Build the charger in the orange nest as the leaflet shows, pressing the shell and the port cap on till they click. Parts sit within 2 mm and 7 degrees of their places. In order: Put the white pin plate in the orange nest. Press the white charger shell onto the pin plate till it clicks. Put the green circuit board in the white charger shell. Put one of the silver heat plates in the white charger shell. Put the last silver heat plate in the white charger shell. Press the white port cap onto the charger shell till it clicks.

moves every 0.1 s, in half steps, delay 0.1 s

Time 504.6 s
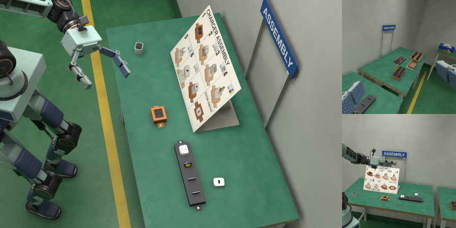C558 R464754434558522422434456439138e350699463

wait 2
R500504500502502500500
R502512500506504499500
R504520501512506500500e511494522
R506528499516510500500e516494530
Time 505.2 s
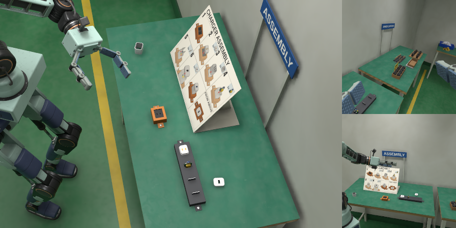C558 R464756434557524421433458439138e351698464

R506536501520512499500e523494535
R510548503527516498500e531494537
R511558506531520496500e541492540
R517568510535520495500e549496539
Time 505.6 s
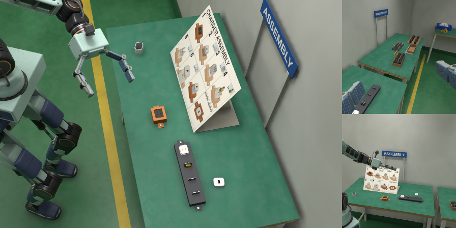C558 R466765434549537421426470440138e356697471

R520580513541524493500e557498538
R524590517545528492500
R527602522550532491500
R531608524552534489500e579508515
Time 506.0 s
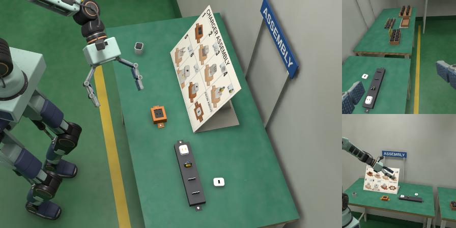C558 R470783437536558427413492451138e369696479

R536610529556538485500e581514501
R542616532561542484500e585520485
R548612535561544482500e582524475
R552606535561550480500e580528462
